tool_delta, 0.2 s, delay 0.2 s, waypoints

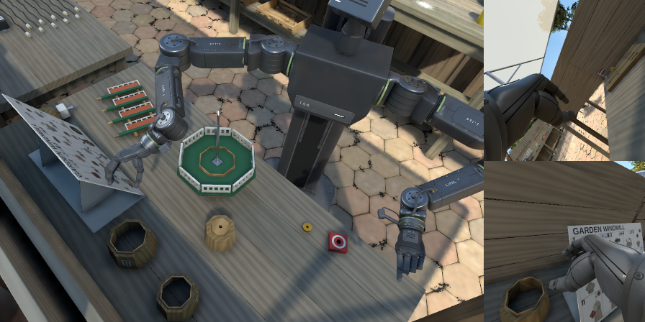R -258 755 469, -16 77 -61, -98 -22 -2, 53, tips 13 9 105, 17 74 105, 4 74 106, -10 74 102, -23 78 91. L 465 803 256, -6 66 -75, 48 68 56, 8, tips 12 -25 104, 13 -54 106, 5 -37 62, -8 -34 56, -18 -33 50. Base. Camera 972, 6 80 59, 100 -8 0

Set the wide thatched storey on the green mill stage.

R563521528498502497477t500510500i500487500m499486500r500488500l500483501 L500500500499501499501t501501500i500500499m500501499r500500499l500499499 B501500500
